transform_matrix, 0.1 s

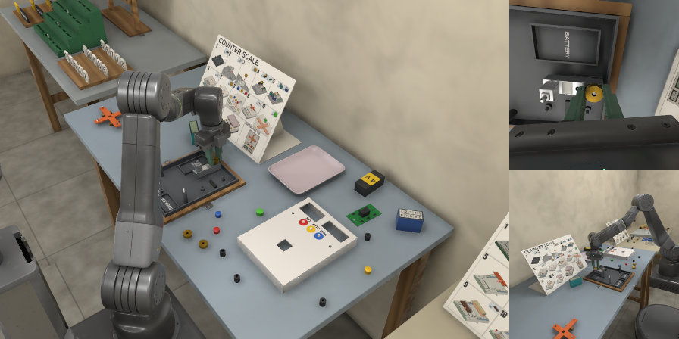R 500 347 49, 0 0 -100, 99 16 0, 24. Base. Camera -113 -708 1050, 45 61 -65, 80 -60 -1
matrix: -0.158 0.987 -0.003 0.500 0.987 0.158 -0.002 0.347 -0.001 -0.003 -1.000 0.049; gripper: 0.024
base: 0.000 0.000 0.000

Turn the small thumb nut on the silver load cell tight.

matrix: 0.248 0.969 -0.004 0.500 0.969 -0.248 -0.001 0.346 -0.002 -0.004 -1.000 0.048; gripper: 0.000
